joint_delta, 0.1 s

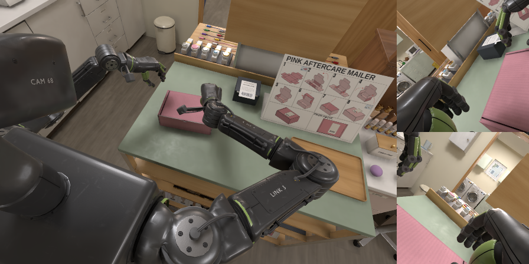R joints 78 45 -93 115 15 -51 78, 555 -80 997, 42 18 -89, 83 31 46, 31, tips 15 23 124, 21 70 125, 4 70 125, -12 70 121, -27 72 109. L joints 45 36 -34 106 50 -68 8, 559 131 1013, 22 -15 -96, -79 55 -27, 32, tips 15 -22 125, 21 -67 126, 4 -70 125, -13 -70 122, -28 -70 109. Torso joints 455. Base. Camera 23 -218 1580, 53 15 -83, 35 -94 5

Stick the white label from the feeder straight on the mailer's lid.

R486569511430445688489499t500501500i500500500m500500500r500500500l500500500 L497500493554470459559483t500489500i500506500m500508500r500508500l500507500 T501
